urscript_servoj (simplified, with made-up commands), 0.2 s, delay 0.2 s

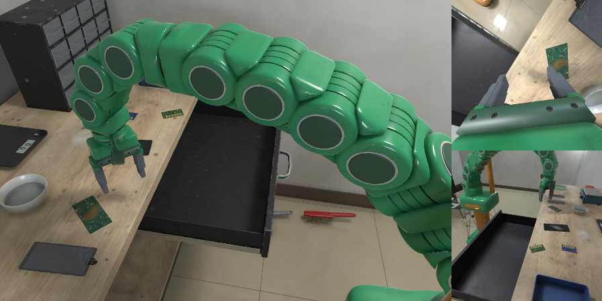R joints -66 17 -7 10 8 29 31, 242 722 244, 0 -1 -100, -70 71 -1, 79. Camera -275 389 804, 76 13 -64, 18 -98 1
servoj([-1.1445, 0.2975, -0.1168, 0.1827, 0.1405, 0.5061, 0.5365])
rq_move(41)

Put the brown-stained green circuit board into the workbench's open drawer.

servoj([-1.1531, 0.3704, -0.1451, 0.0989, 0.1272, 0.5391, 0.5339])
